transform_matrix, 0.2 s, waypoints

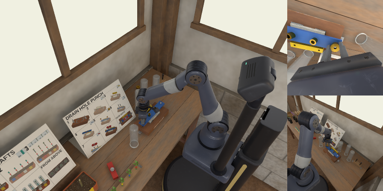R 453 174 100, 0 0 -100, -53 85 0, 27. Base. Camera -73 888 1267, 41 -55 -73, -79 -61 2
matrix: -0.847 -0.532 -0.002 0.453 -0.532 0.847 0.000 0.174 0.002 0.001 -1.000 0.100; gripper: 0.027
base: 0.000 0.000 0.000

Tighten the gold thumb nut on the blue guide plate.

matrix: -0.961 0.276 0.000 0.453 0.276 0.961 0.008 0.174 0.003 0.008 -1.000 0.100; gripper: 0.022
